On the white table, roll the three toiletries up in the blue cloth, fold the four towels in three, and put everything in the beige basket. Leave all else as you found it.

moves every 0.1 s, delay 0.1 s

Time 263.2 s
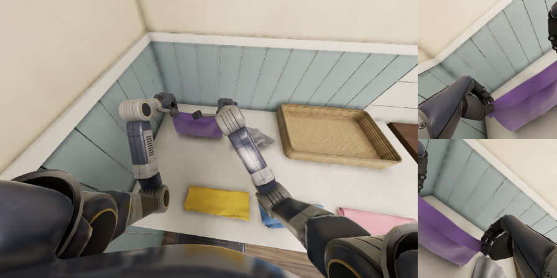C555 R516609356499595532510468594000t514537624i522553625m504552626r487547622l472549609e555617270 L463609364510595531480532408002t515463625i522447626m504445626r488453622l473451610e454624273 E508555

R498523478494500500500 L497523478494500502500
R497523478495500500500 L497523478495500502500
R497523478495500501500 L497523478495500501500
R498523478494500501500 L497523478494500501500
R498522478494500500500 L497522478494500501500
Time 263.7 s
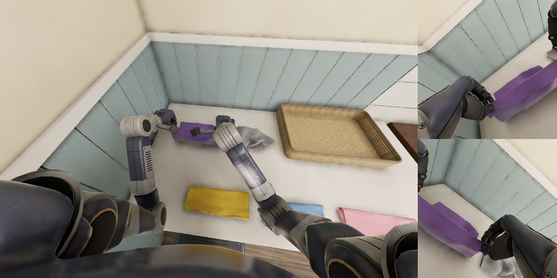C555 R514622343499598522510478597000t514537624i522553625m504552626r487547622l472549609e556622260 L460622352508597521479522405002t515463625i522447626m504445626r488453622l473451610e453627259 E508555

R497522478494500500500 L497522478495500501500
R497523478495500501500 L497523478495500501500
R497522477495500501500 L497523477495500501500
R497522477495500500500 L497522477495500501500
R497522477495500500500 L497521477495500501500
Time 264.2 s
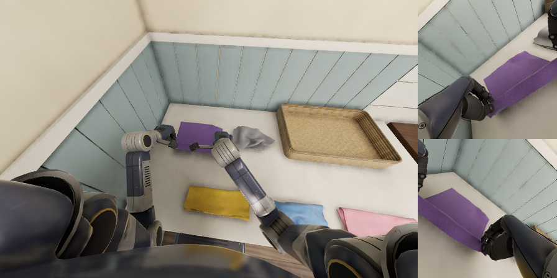C555 R512636330498599511510490599000t514537625i522553625m504552626r487547622l472549609e557626247 L458637339506599510479511403002t515463625i522447626m504445626r488453622l473451610e452628242 E508555

R497521476495500500500 L497521476495500501500
R497519475495500500500 L497519476495500501500
R497516476 L497516476496500501500
R497513478498500501500 L497513478498500501500
R498509482498500501500 L497510482498500500500
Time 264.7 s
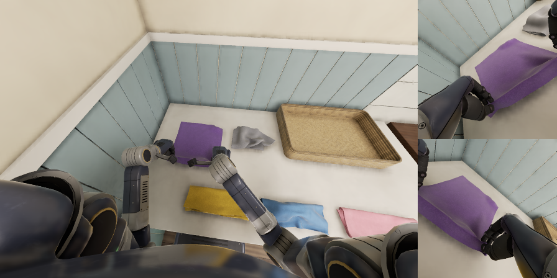C555 R510646318497600504510496599000t514537625i522553625m504552626r487547622l472549609e558628237 L456646327504600503479503402002t515463625i522447626m504445626r488453622l473451610e451626231 E508555

R499506487498500500500 L498507487
R499503493 L500503493
hold
R500500499
hold
hold
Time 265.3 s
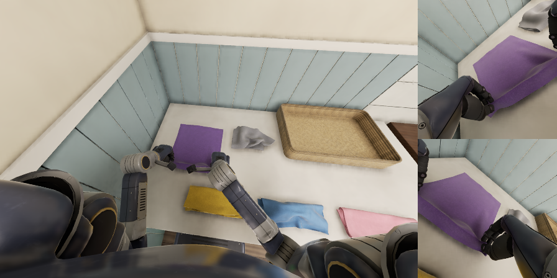C555 R510648313497600502510499599000t514537625i522553625m504552626r487547622l472549609e558628233 L456649322504600501479502402002t515463625i522447626m504445626r488453622l473451610e451624224 E508555

hold
R500495500498501500500 L500495502498500501500
R500491502496501501500 L501491504496500502500
R500490504494500501500 L502489507494500502500
R501489505493500501500 L502488510493500501500
R501489508492500501500 L502489512492500501500
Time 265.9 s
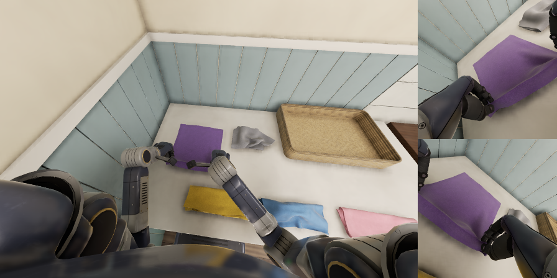C555 R509645314496600496511504599000t514537625i522553625m504552626r487547622l472549609e558628239 L456646324502600496479496402002t515463625i522447626m504446626r488453622l473451610e451626232 E508555

R502490511492500501500 L502490514491500502500
R503491514492500501500 L503491516491500502500
R503494516491500501500 L504493516492500502500
R503497516491500501500 L503496516492500502500
R503499515491500500500 L503499516491500502500
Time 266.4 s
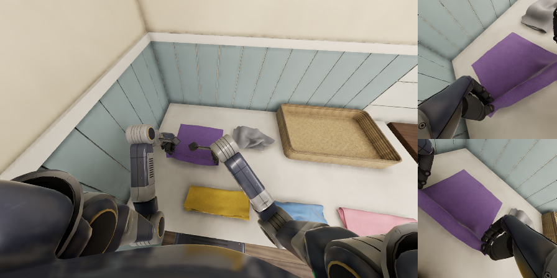C555 R510641321494598480510520597000t514537625i522553625m504552626r487547622l472549609e556625254 L457641332499598480480480404002t515463625i522448626m504446626r488453622l473451610e453628254 E508555

R503502516490500501500 L503503517490500502500
R503505517490500501500 L503505517490500502500
R503507516490500501500 L503506516490500502500
R502508514490500501500 L503508515490500502500
R502508513490500501500 L503509513491500502500
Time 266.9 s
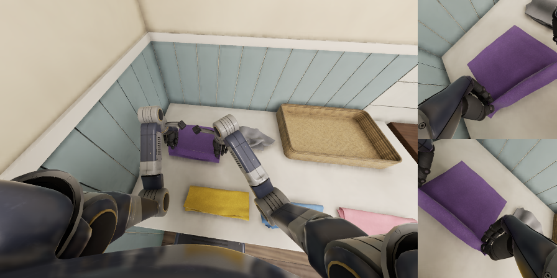C555 R512643329492592462510539592000t514537625i522552625m504551625r487547622l472549609e554619267 L459642341495592461481461410002t515464625i522448626m504446625r488453622l473451610e455624272 E508555

R503508513490501501500 L502509512491500503500
R503510511490500501500 L502509511490500502500
R502511510490500502500 L502510510490500502500
R502511509491500501500 L502511509491500502500
R502510508492500501500 L502510507493500502500
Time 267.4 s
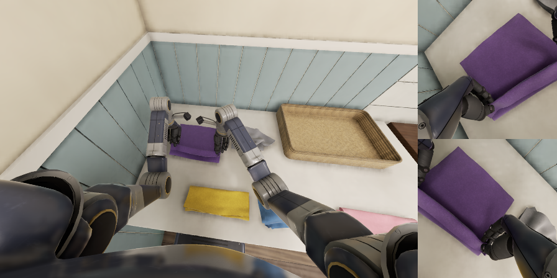C555 R513649336490581442508559580000t514537625i521552625m504551625r487547622l472549609e551611279 L460649348491581442483441421002t515464625i522448626m504446625r488453622l473451610e456617286 E508555

R501507505494500501500 L501507505495500501500
R501505502496500500500 L501505503496500501500
hold
R500500499
hold
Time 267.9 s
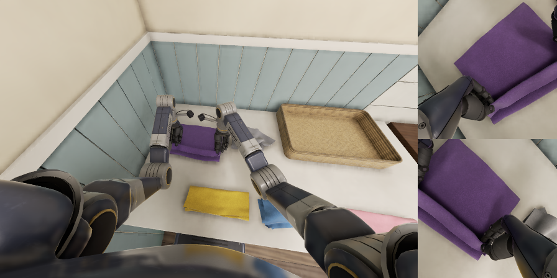C555 R513652338490575435508566575000t514537625i521552625m504551625r487547622l472549609e550608282 L460652350489575435485434426002t515464625i522448626m504446625r488453622l473451610e456615290 E508555

hold
hold
R501499499501501500500t502512496i499496499m500498499r500503500l499502500 L501499499t501485495i499506498m500502499r500497500l499498500
R501498499502501500500t501501498i499506500m500508500r500511501l498509501 L501498499501500499500t500498498i500495500m500493500r499489501l497488501
R501498499502500500500t501488500i500517501m500517501r499520502l499521501 Lt500511499i500483500m500485500r499480500l498481501
